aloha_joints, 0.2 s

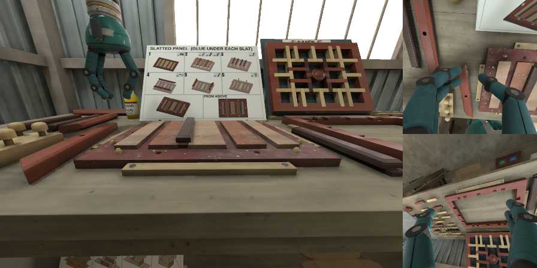R joints 125 117 -59 134 108 -102 -42, 370 -371 203, 29 -17 -94, 2 99 -17, 126, tips 0 -75 146, 12 74 147, -12 74 147. L joints 119 92 -76 113 -74 94 -27, 465 310 95, -1 3 -100, 26 -96 -3, 30, tips 0 24 146, 12 -23 147, -12 -23 147. Torso joints 348. Base. Head 14 17. Camera 181 23 94, 93 23 -30, 25 -97 0
[2.079, 1.609, -1.333, 1.968, -1.297, 1.633, -0.464, 0.24, 0.000, 0.024, 0.146, 0.012, -0.023, 0.147, -0.012, -0.023, 0.147, 2.182, 2.036, -1.023, 2.335, 1.877, -1.781, -0.739, 1.00, 0.000, -0.075, 0.146, 0.012, 0.074, 0.147, -0.012, 0.074, 0.147, 0.348, 0.000, 0.000, 0.000, 0.248, 0.300]

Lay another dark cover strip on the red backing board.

[2.027, 1.727, -1.318, 1.885, -1.311, 1.651, -0.667, 0.24, 0.000, 0.024, 0.145, 0.012, -0.023, 0.147, -0.012, -0.023, 0.147, 2.182, 2.035, -1.023, 2.335, 1.877, -1.782, -0.738, 1.00, 0.000, -0.075, 0.146, 0.012, 0.074, 0.147, -0.012, 0.074, 0.147, 0.348, 0.000, 0.000, 0.000, 0.249, 0.300]
